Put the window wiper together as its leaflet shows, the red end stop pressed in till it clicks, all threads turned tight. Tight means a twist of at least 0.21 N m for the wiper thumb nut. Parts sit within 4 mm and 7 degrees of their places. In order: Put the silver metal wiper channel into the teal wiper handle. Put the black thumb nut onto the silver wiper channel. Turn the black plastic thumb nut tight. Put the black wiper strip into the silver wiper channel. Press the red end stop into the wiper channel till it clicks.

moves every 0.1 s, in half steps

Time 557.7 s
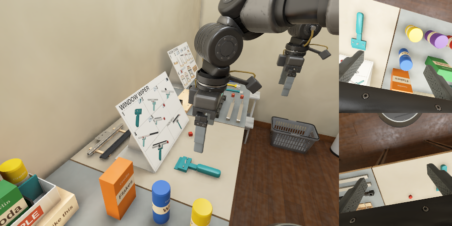C530 R609568426500600500464500407110e654468464 L524569351500600500464500407110e566492305

hold
R500496500 L500496500
R500488500e500490500 L500488500e500488500
R500478500e498476501 L500478500e500476500
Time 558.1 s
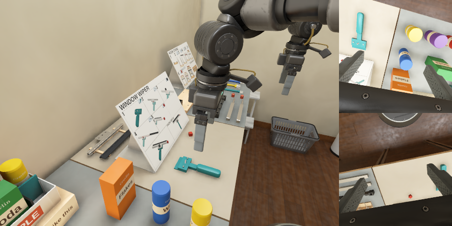C530 R609566426500600500464500407110e655468464 L524567351500600500464500407110e567491305

R502466499e498464501 L500466500e499466498
R502458499e500458500 L502456499e500458500
R500448500e506454500 L502446499e503452501
R500444500e508452499 L500444500e503450503
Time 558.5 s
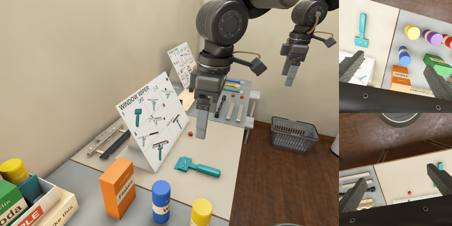C530 R609558426500600500464500407110e655460464 L524559351500600500464500407110e567483305

R501450502e504454500 L500450500e501454502
R500456500e500456500 L500456500e500456500
R500458500e500458500 L500458500e500456500
R500458500e500458500 L500460500e500458500
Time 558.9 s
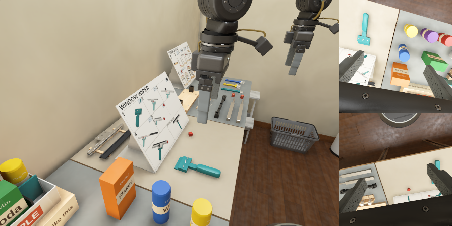C530 R609547426500600500464500407110e655450464 L524548351500600500464500407110e567474305

R500456500e500458500 L500458500e500458500
R500458500e498458501 L502458499e499458498
R500458500e500456500 L502456499e500458500
R500460500e498458501 L500460500e500458500
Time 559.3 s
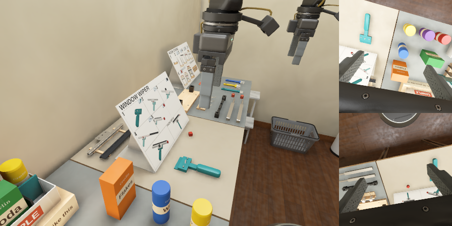C530 R609538426500600500464500407110e655442464 L524539351500600500464500407110e567465305

R500458500e500456500 L498458501e500458500
R500458500e500458500 L500458500e500458500
R500456500e500458500 L500456500e500458500
R502458499e498458501 L502458499e500458500
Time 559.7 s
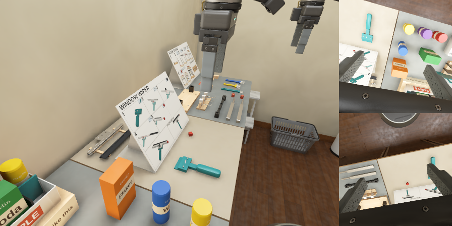C530 R609531426500600500464500407110e655433464 L524532351500600500464500407110e567456305

R502458499e498458501 L503458501e500458500
R500458500e500456500 L501458502e500458500
R500458500e500456500 L500458500e500458500
R500460500e497458499 L500460500e499458498
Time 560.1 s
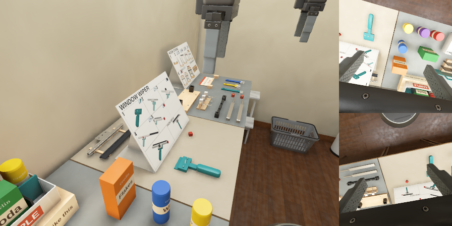C530 R609522426500600500464500407110e655424464 L524523351500600500464500407110e567448305

R500466500e494458500 L500466500e497460497
R500476500e492468501 L500476500e495470498
R500488500e496484500 L499488498
hold
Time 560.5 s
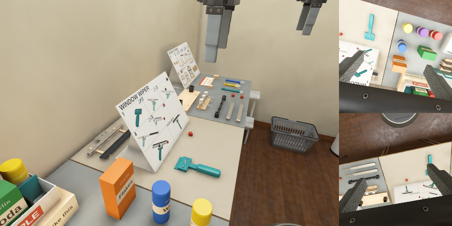C530 R609517426500600500464500407110e654418464 L524518351500600500464500407110e566442305

hold
hold
hold
hold
B505500499
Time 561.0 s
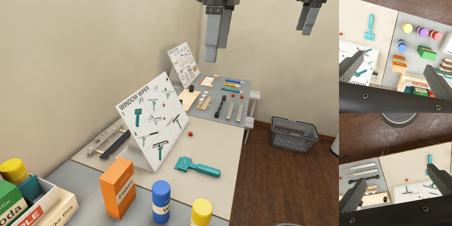C530 R609517426500600500464500407110e654418464 L524518351500600500464500407110e566442305

B515500498
B527500496
B538500494
B548500493
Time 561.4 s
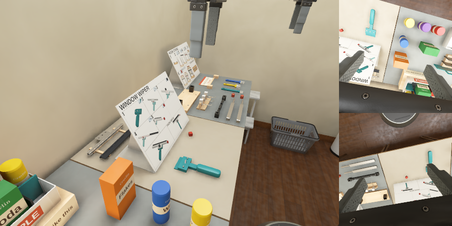C530 R601517430499600500463500407110e646418468 L516518356500600500463500407110e557442309

B556500492
B561499490
B563499490
B563499492
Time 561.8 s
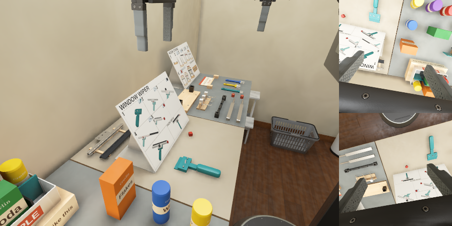C530 R578517442500600500460500408110e625418479 L491519371500600500460500408110e532442323

B562500493
B557500492
B550500492
B541500493
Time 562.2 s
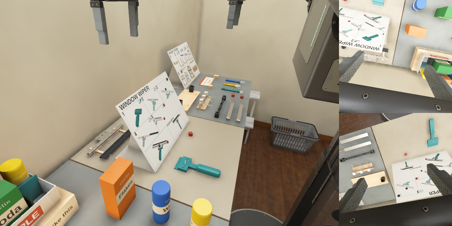C530 R557517454500600500458500409110e605418489 L468519384500600500458500409110e508442335

B529500495
B516500497
B506500500
B500500509
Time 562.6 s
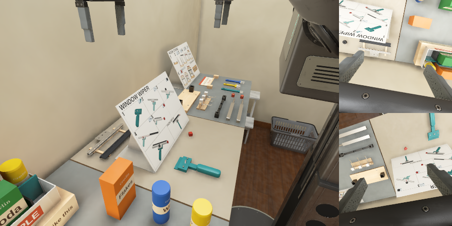C530 R549518458501600500457500410110e598418493 L460519390501600500457500410110e500442340

L507496497 B499500521
L500500496 B500500533
B500500544
R492502497 B500500552
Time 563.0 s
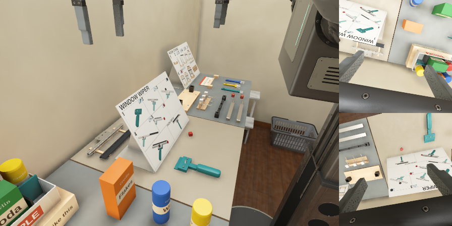C530 R545517452500600500465500406110e590418491 L462518375500600500465500406110e505442329

B500500560
B500500567
L505496496 B500500574
L503498497 B500500578
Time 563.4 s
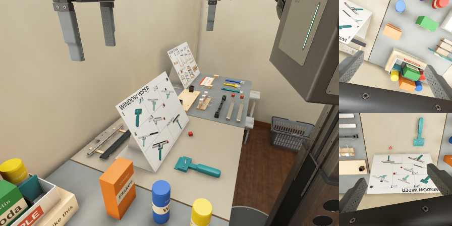C530 R534517436500600500484500401110e570418483 L468518344500600500484500401110e519442308

B500500579
R498500498 B500500579
B500500580
B500500575
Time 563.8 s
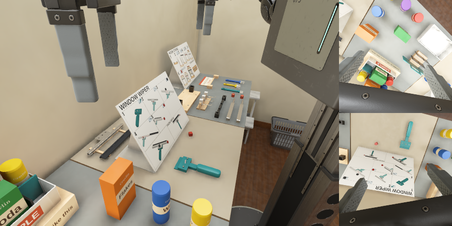C530 R525517414500600500508500400110e550418468 L482518310500600500508500400110e541442286

B500500570
B500500564
B500500556
R499500504 B500500546
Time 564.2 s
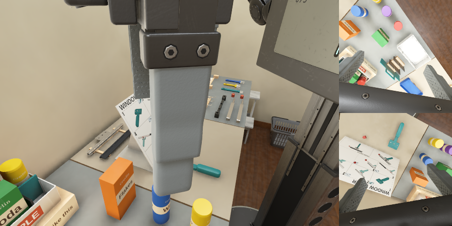C530 R523517395500600500527500404110e536418453 L501518285500600500527500404110e562442273

B500500536
L499498504 B500500525
L498498506 B500500514
R501500504
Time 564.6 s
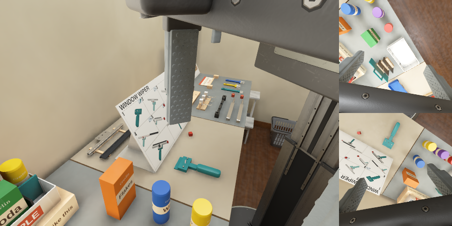C530 R523517387500600500535500406110e531418447 L509518275500600500535500406110e572442269

hold
hold
hold
hold
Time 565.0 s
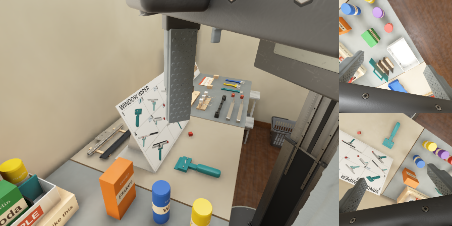C530 R522517388500600500535500406110e531418447 L509518276500600500535500406110e572442269

L501500498
L500500500
hold
hold
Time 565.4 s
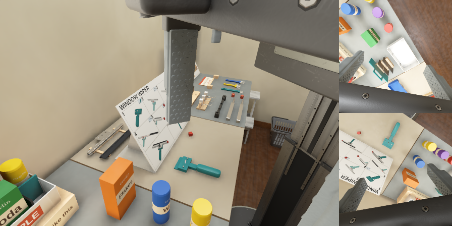C530 R523517388500600500535500406110e531418447 L509518276500600500535500406110e572442269

E492502
E468508
E435517
E404525
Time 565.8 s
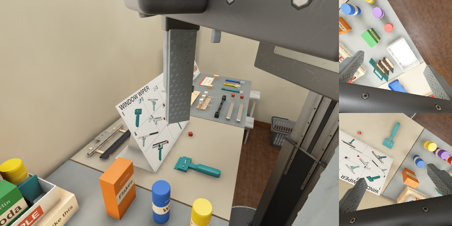C530 R523517388500600500535500406110e531418447 L509518276500600500535500406110e571442269

E386529
E386529
E404524
E438516
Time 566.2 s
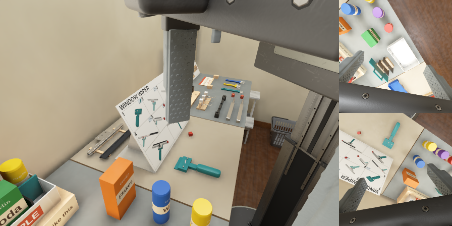C530 R523517388500600500535500406110e531418447 L509518276500600500535500406110e571442269

hold
hold
hold
hold
